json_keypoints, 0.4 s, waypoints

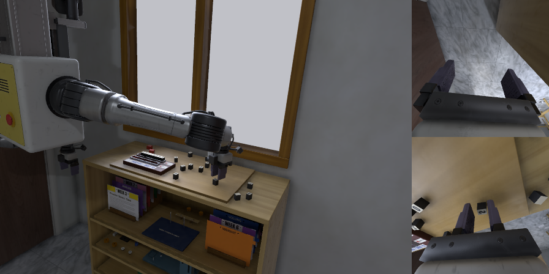R 481 -453 855, 0 0 -100, -21 -98 0, 29. L 278 353 694, 0 0 -100, 0 -100 0, 94. Base. Camera -394 -975 1326, 79 54 -29, 58 -81 6
{"right": {"points": [480.5, -453.3, 974.7, 485.8, -429.2, 854.7, 475.5, -477.0, 854.6]}, "left": {"points": [277.7, 353.0, 814.0, 277.7, 296.1, 694.0, 277.6, 410.1, 694.1]}, "base": [0.0, 0.0, 0.000]}

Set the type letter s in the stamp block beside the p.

{"right": {"points": [479.6, -452.6, 959.9, 484.9, -428.6, 839.9, 474.8, -476.4, 839.9]}, "left": {"points": [277.7, 352.5, 813.7, 277.7, 295.5, 693.7, 277.7, 409.5, 693.7]}}
